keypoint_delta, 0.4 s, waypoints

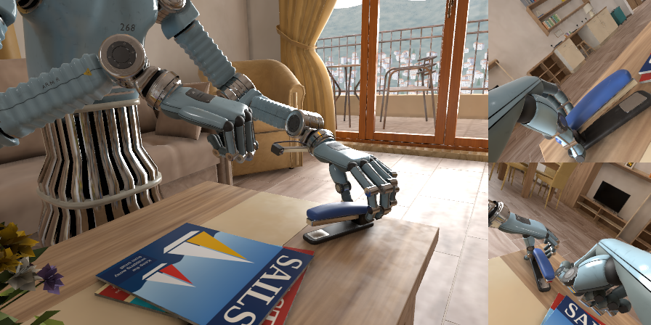R -12 154 552, 6 98 20, 97 0 -26, 0, tips 43 105 98, 17 69 64, 5 62 68, -10 58 62, -22 58 57. L 203 274 599, 10 97 -22, -42 24 88, 54, tips 16 -54 128, 25 -124 127, 6 -125 127, -11 -125 122, -28 -128 106. Camera 747, -2 27 96, 100 6 0

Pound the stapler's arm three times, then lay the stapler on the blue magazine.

Rt499500502i499500499m501500501r500500500l500501500 L501504500498501504502499496t500500500i500500500m500500500r500501500l500500500
